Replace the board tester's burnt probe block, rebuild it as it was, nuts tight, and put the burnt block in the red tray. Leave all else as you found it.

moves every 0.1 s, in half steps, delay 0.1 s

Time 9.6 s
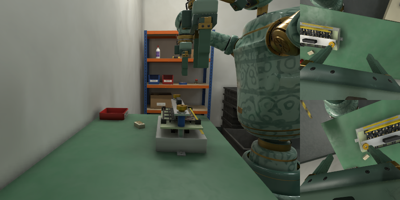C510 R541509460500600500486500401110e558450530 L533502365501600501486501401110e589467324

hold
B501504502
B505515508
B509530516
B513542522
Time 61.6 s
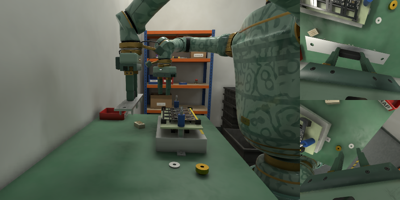C510 R521533477500600500434500575040e558468538 L488529394501600500494500400059e532455340

L491600498e486554509
L500606500
L502588502
L503566504
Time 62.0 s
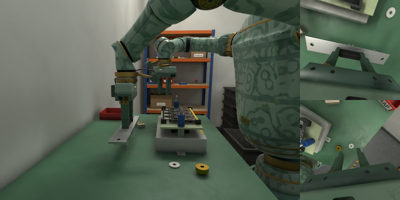C510 R521533477500600500434500575040e558468538 L487550393500600499494499400059e529467342

L503540504
L502522502
hold
hold
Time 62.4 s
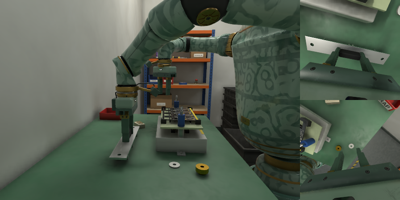C510 R521533477500600500434500575040e558468538 L487556393500600500494500400059e529471343

hold
L502500502502500500517
hold
L502500500
hold
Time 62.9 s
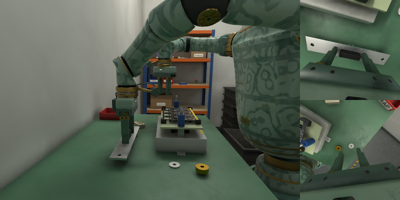C510 R521533477500600500434500575040e558468538 L487557393500600500494500400076e529471343

hold
hold
L502478500
R500496500 L502452500
R502484500 L500422500
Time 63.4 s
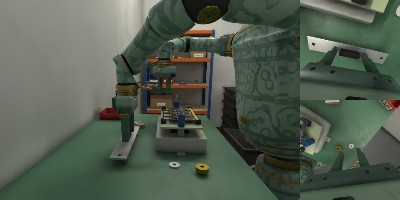C510 R521533477500600500434500575040e558468538 L487552393500600500494500400076e529468342

R503472495 L502400500498502500500
R507464484e494476493 L510390498498510500500e516432491
R510460469500500500494 L522398496500522500460e519438482
R515466452 L538424494500542498460e519456474
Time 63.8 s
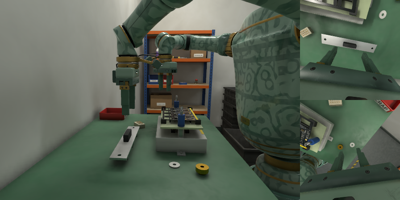C510 R522526474500600500434500575038e557463536 L489530393499600500485500401059e533455339

R520476437 L555452491500560498475
R524488428 L573478489500580498500
R525494423 L587494486500596500500
R525498423 L593500485500604500500
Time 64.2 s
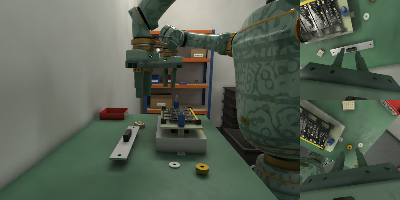C510 R527523459500600501434500575034e548461527 L504523391499600500434500425034e537453329

R525500430 L593500485500604498500
R519504443 L587500486498598498500
R514510458 L577504488500584498500
R509524476 L560514492500564498500
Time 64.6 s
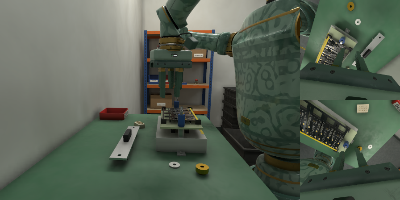C510 R531524446500600501434500575034e540462517 L522523388499600500401499487034e540456319

R503536487 L540528496500542498500
R501544496 L518546500500520500500
R502544500 L506560501500506500500
R502538502 L502554500
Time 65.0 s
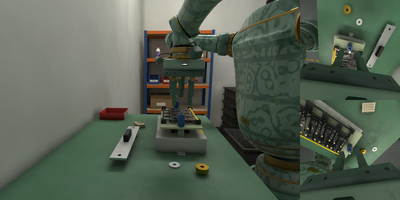C510 R531533444500600500434500575034e538467515 L527533388500600500400500506034e539464318

R500532500 L502538500
R502528500 L502528500
R502522500 L502522500
R502512500 L500512500
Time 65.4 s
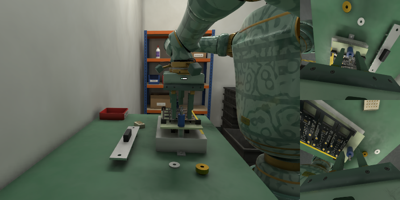C510 R531539444500600500434500575034e538471515 L527540388500600500400500506034e538469318

R500502502500500500481 L500502502500500500481
hold
L502498500
hold
